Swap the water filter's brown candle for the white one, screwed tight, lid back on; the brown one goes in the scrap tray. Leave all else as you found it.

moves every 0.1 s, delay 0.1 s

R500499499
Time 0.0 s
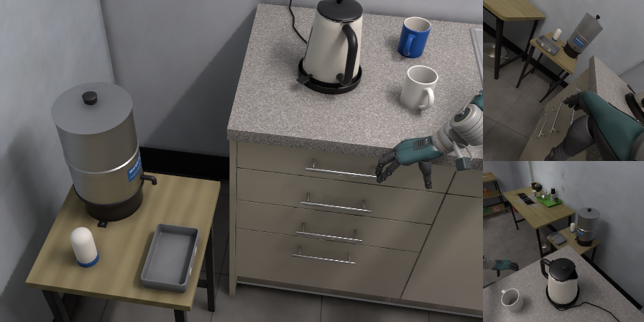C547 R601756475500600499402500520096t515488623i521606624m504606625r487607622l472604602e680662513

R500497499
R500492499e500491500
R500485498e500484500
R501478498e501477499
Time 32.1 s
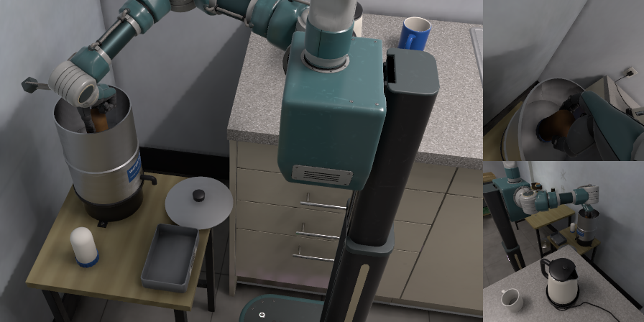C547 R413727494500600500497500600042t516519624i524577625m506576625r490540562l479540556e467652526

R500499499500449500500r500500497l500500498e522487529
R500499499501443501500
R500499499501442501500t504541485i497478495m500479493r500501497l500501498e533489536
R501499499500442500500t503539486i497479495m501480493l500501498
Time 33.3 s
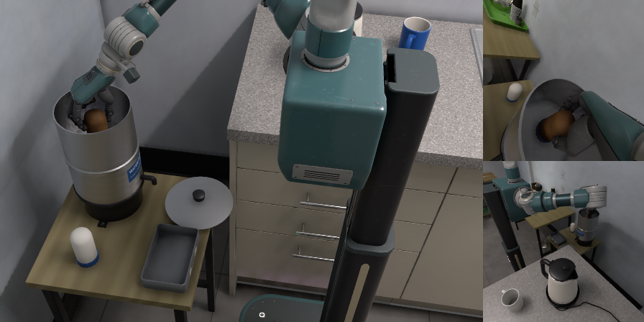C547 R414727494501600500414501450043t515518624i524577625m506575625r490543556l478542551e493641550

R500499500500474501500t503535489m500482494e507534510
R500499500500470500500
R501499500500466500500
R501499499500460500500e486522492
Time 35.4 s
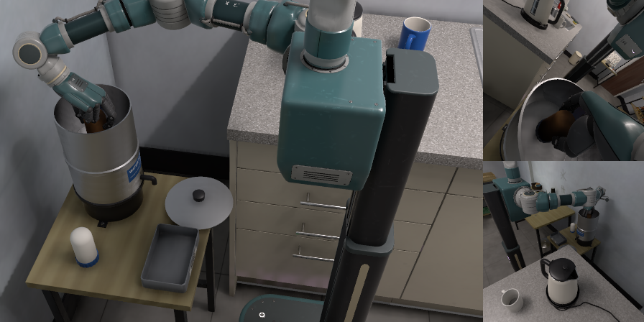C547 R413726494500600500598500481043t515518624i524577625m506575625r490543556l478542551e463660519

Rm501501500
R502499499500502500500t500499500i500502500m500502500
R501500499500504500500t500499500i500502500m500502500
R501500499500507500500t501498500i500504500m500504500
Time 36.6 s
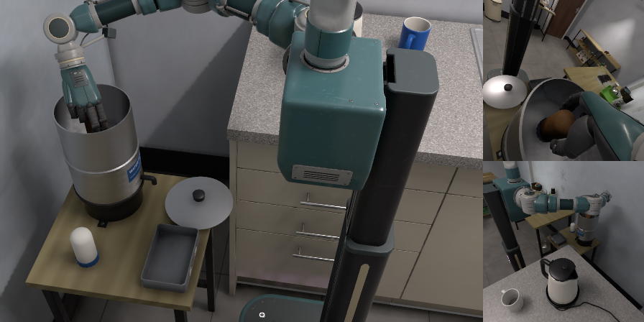C547 R413727494500600501524501403055t515511624i524582625m506582626r490541564l479539558e481660543

R501499499499554501500r500500501l500500501
R501498498499549501500
R501499498500544501500e520482513
R500498498500538501500
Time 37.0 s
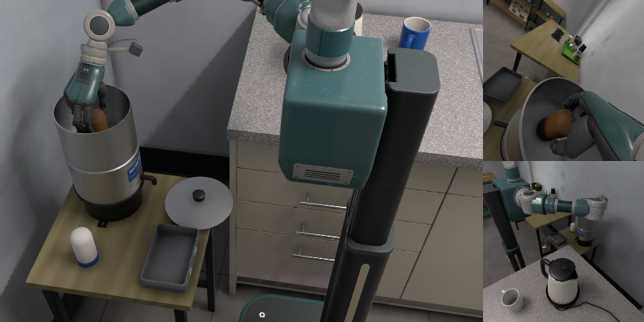C547 R414727494500600500451500413055t515511624i524582625m507582626r490541566l479539559e493653552

R501498497499533501500e504474500
R502499497499530500500e501479498
R502499498499528500500
R501500498500529499500
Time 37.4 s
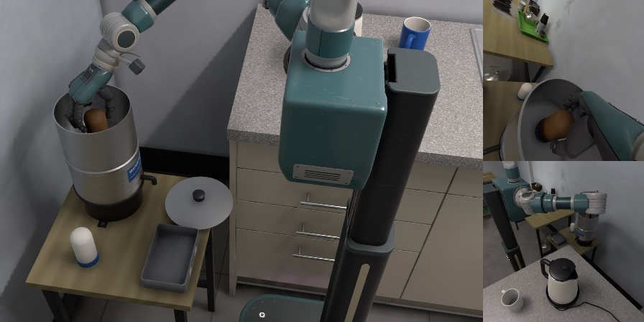C547 R414726494500600500417500445055t515511624i524582625m507582626r490541566l479539559e495645552

R501500498500530499500
R501500498500533500500
R501500499500540500500
R500499499500547500500e481507488
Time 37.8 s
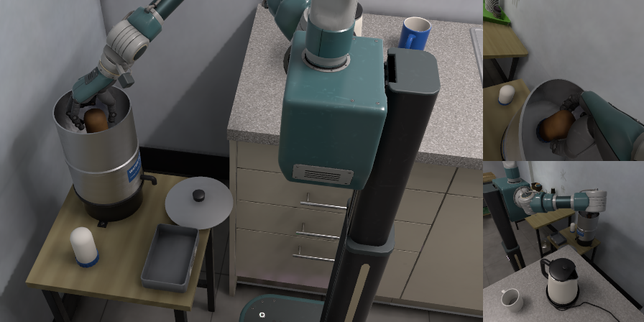C547 R414727494501600500401501487055t515511624i524582625m507582626r490541566l479539559e492646551

R500499498500553500500
R500499498501556500500e464504471
R500500498501558500500
R501500499500558500500e464508464
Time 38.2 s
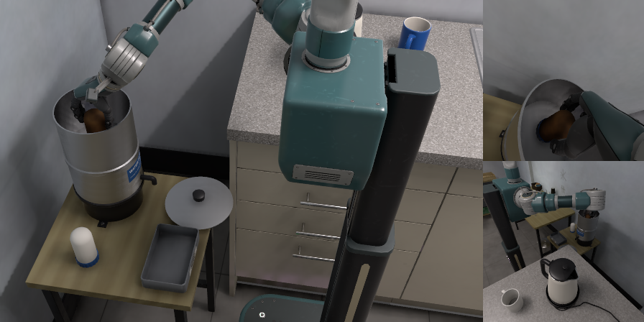C547 R413726494500600500419500559055t515511624i524582625m506582626r490541566l479539559e479649540

R502501499500558499500
R502500499500556499500e472510465
R502500498500549499500
R502499498500537499500
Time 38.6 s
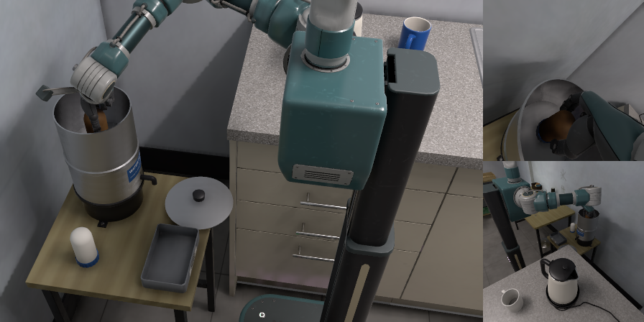C547 R413727494499600500487500599055t515511624i524582625m506582626r490541566l479539559e468653527

R502499498500520499500
R501500499
hold
hold
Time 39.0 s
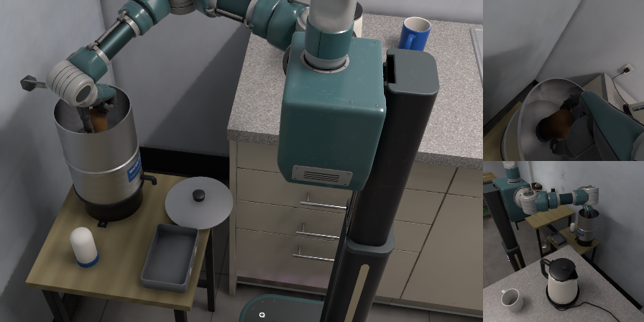C547 R414727494500600500512500599055t515511624i524582625m507582626r490541566l479539559e466655525

hold
Rt500501500i500499500m500499500
Rt500507500i500493500m500493500
Rt500512500i500489500m500489500
Rt500508499i500496500m500496499
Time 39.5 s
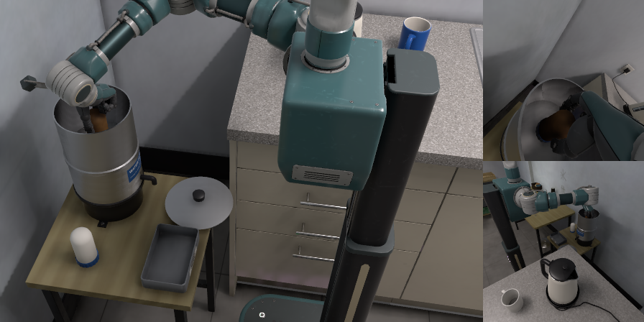C547 R413727494500600500512500599046t515516625i524578626m507576626r490541566l479539559e466655525

Rt501522495i499490498m499491496r500500498l500501498
Rt503538488i498483496m499484494r500500497l501500497
Rt504542485i498479495m499481493r500500497l501501497
R502499499500489500500t504544484i497476494m500478493r500500497l501501498
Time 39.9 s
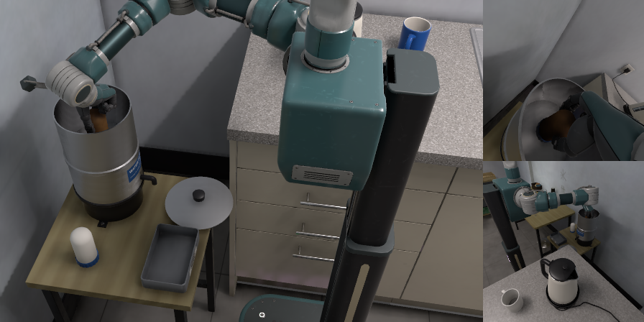C547 R413727494500600500512500599042t515519624i524577625m506576625r490541563l479539557e466655524

R501499499500474500500t504543483i497475493m500477492r500500497l500500498
R501499500500459501500r500500497l500500498e515487521
R501499499500449501500i497476494r500500497l500500498
R501498499501443500500
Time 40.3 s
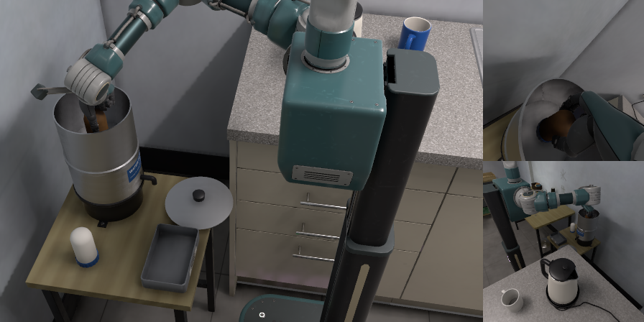C547 R413727494500600499460501592042t515519624i524576625m506575625r490541559l479540554e472650533

R501498499501441500500t504541485i498478495m500479493r500501497l500501498e533491535
R501498499500441501500t503539486m500480494l500501498
R501498499500442501500t503537487i498479495m500481494e538495532
R500498499500444501500t503536488i497480495m499481494r499501499l500501499
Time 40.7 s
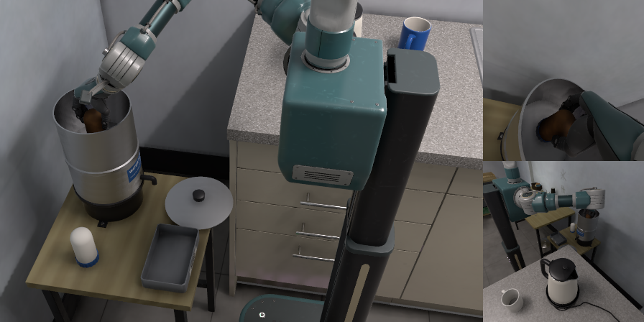C547 R414727494501600500405501531042t516519624i525576625m506576625r490541557l478541552e487647547

R500499499500448501500t502534489i497481496m499482494e525493517
R501498499500455501500t502533490r499502499e515486508
R500498499500464501500m500483495
R500498499499470500500
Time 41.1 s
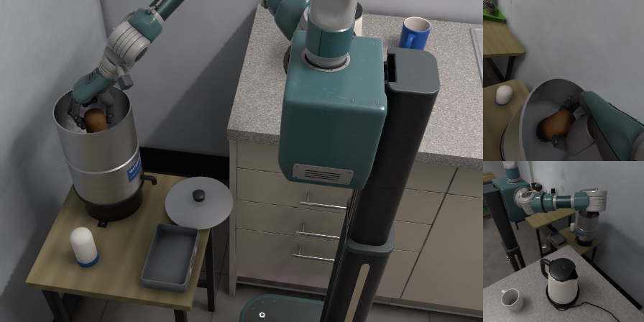C547 R414727494501600501406501466042t515519624i524577625m505576625r489543556l478542551e494643551

R500498500499472500500e503506503
R500498499500473501500e505523507
R500499500501471501500e505536508
R500499500501468501500
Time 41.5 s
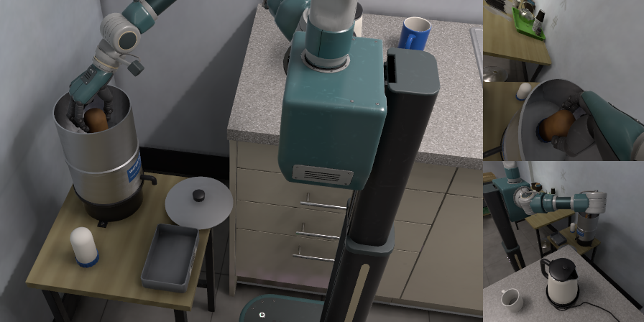C547 R414727494501600501427501432042t516518624i524576625m506575625r489543556l478542551e495650553

R500499500500463500500e492524496
R501499499500457500500t501535489
R501499499500453500500i497480495m500482494e476516483
R501499499500448500500
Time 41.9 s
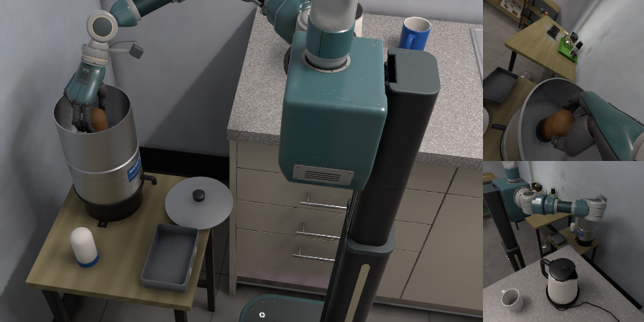C547 R413726494500600500477500403042t516519624i524577625m506575625r489543556l478542551e489658549

R501499499500443500500e459511465
R501499499501441500500t501536488
R502499498501440500500e459503454
R502499498501440500500t501537487i498479495m500481494
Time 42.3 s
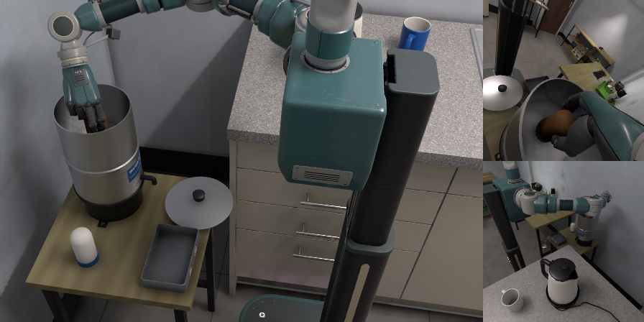C547 R413726494499600499556500417042t516519624i524576625m505575625r489543556l478542551e473662534

R502499498501442499500
R502499498502450499500e477498462
R502499498502461499500
R502499499502477500500
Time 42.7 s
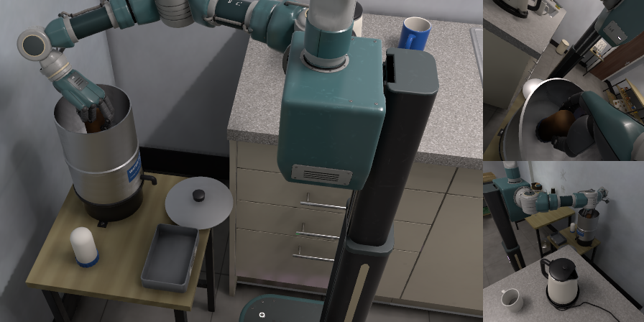C547 R413726494500600499596500473042t516518624i524576625m505575625r489543556l478542551e463661520

hold
Rt501537488i498480495m501482494
hold
Rt500526493i498486497m500487496
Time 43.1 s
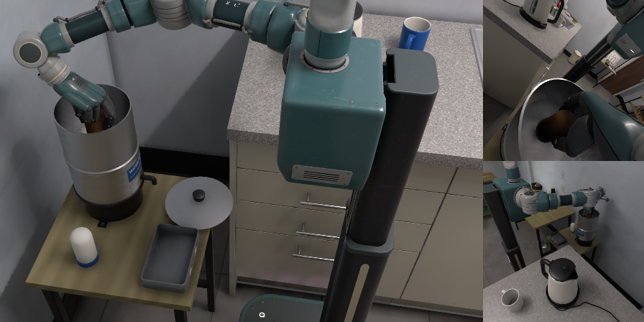C547 R413726494500600500598500480042t515518624i525576625m507575625r489543556l478542551e463661519

Rt500508499i499496500m499496499
R502499499500501500500t501500500i499501500m499500500
R502499498500502500500t501499500i500502500m499501500
R501499499500503500500t501499500i500502500m500502500
R501499499500505500500t501499500i500503500m500503500
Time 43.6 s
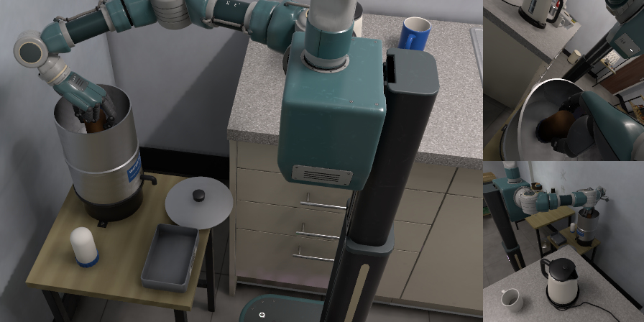C547 R413726494500600500598500479047t515515624i524578625m505576625r489543556l478542551e463661519

R501499499500510500500t500494500i500506500m500506500r500499502l500499501
R502500499500521500500t500495500i499505500m500505500r500498504l501498503e505500509
R502500500500533500500t500498500i499502500m500502500r501497505l501498506
R501499500500545500500i500499500r500499506l500500504
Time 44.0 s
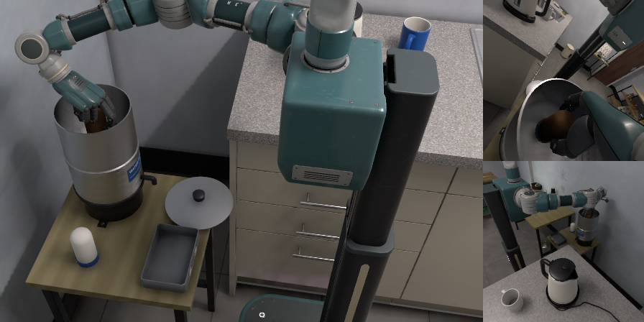C547 R413726494500600500590500457057t515510624i524583626m506582625r490541559l478540553e466661524

R501500500500553500500m501500500r500500504l500500502e526502537
R501499500500557500500t500501500i500499500r500501503l500500502
R501499499500558500500r500500502
R501499499499558501500r500500502e541495540
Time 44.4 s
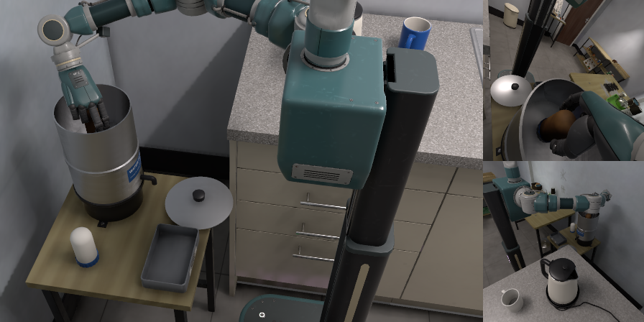C547 R413726494501600501536500407056t515511624i524582626m506582625r490541564l478540557e479661540

R501499499499556501500l501500501
R501498499500552501500r500499501
R500498498500548501500
R500498498500542501500l500499501
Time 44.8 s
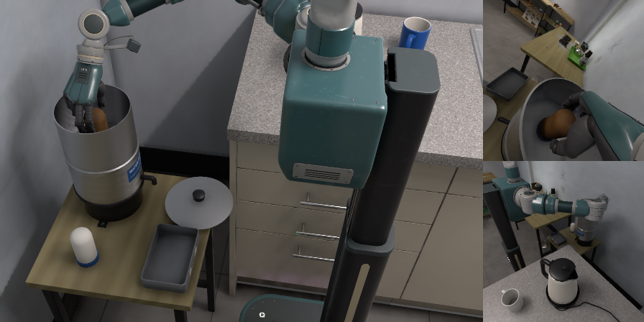C547 R414726494501600501460501408055t515512624i524582626m507582625r490540566l479540559e493656552

R501499498499536501500e509473504
R501499498499532501500e505475501
R502499497499530500500e502490500
R502500498500530499500e504503503
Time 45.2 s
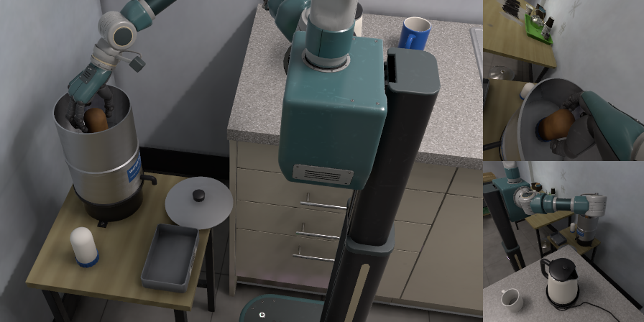C547 R413726494500600500420500440055t515512624i524582626m507582625r490540566l478539559e496648553

R502500499500531500500
R501499499500534500500
R500499498500539500500
R499500498500545500500
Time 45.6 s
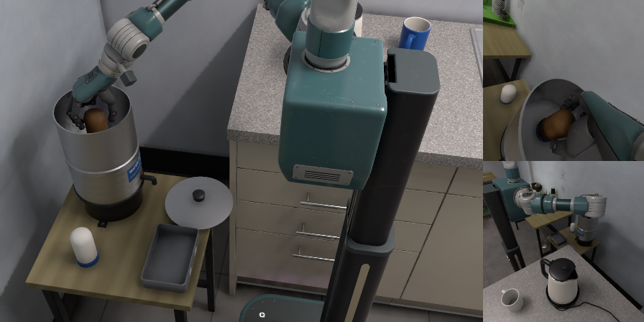C547 R414726494501600500400501490055t515512624i524582626m507582625r490540566l478539559e494651552

R500500498500551500500e473506482
R500500498500556500500e466502475
R500499498501558500500
R501500498501558500500e462507464
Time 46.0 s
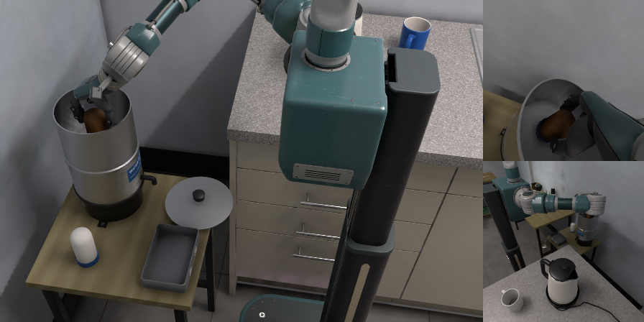C547 R413726494500600499416500554055t515512624i524582626m507582625r490540566l478539559e481653543

R502500498500558499500
R502500499500557499500e470513465
R502500499500551499500e476509469
R502500498500541499500e481501474
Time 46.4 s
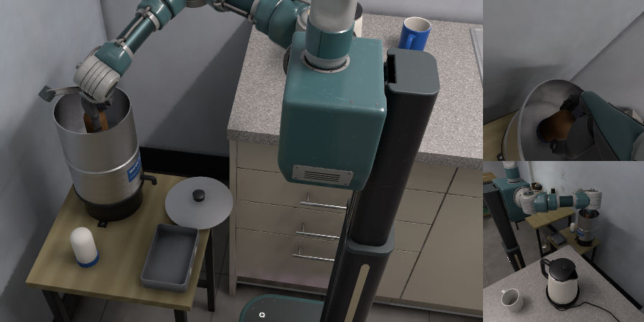C547 R413726494499600500482500598055t515512624i524582626m507582625r490540566l478539559e469657529

R502500498500525499500
R501499499
hold
R501499499500500500500
